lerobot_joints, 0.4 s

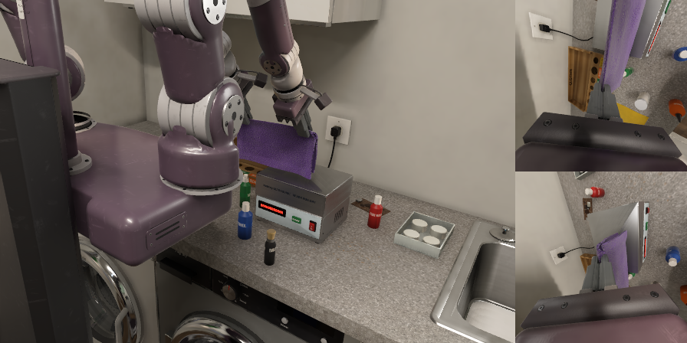R joints -8 -16 56 105 -90 5 7, 456 -152 277, 58 -2 -82, -82 0 -58, 4. L joints -33 -14 65 86 -57 22 173, 452 18 272, 57 0 -82, -82 1 -57, 4. Torso joints 895. Base. Camera -398 -600 579, 76 51 -40, 57 -82 5
{"right_j1.pos": -8.0, "right_j2.pos": -15.9, "right_j3.pos": 55.6, "right_j4.pos": 105.3, "right_j5.pos": -90.3, "right_j6.pos": 5.4, "right_j7.pos": 6.8, "right_grip.pos": 5, "left_j1.pos": -33.2, "left_j2.pos": -13.7, "left_j3.pos": 65.4, "left_j4.pos": 86.3, "left_j5.pos": -57.2, "left_j6.pos": 21.6, "left_j7.pos": 173.1, "left_grip.pos": 4, "t1.pos": 895.2, "forward.pos": 0.0, "left.pos": 0.0, "turn_left.pos": 0.0}

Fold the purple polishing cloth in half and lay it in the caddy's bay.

{"right_j1.pos": -7.4, "right_j2.pos": -16.7, "right_j3.pos": 56.6, "right_j4.pos": 104.9, "right_j5.pos": -90.7, "right_j6.pos": 5.1, "right_j7.pos": 6.8, "right_grip.pos": 0, "left_j1.pos": -33.7, "left_j2.pos": -13.6, "left_j3.pos": 65.6, "left_j4.pos": 85.9, "left_j5.pos": -57.4, "left_j6.pos": 22.2, "left_j7.pos": 173.7, "left_grip.pos": 0, "t1.pos": 895.2, "forward.pos": 11.9, "left.pos": 65.4, "turn_left.pos": 0.0}
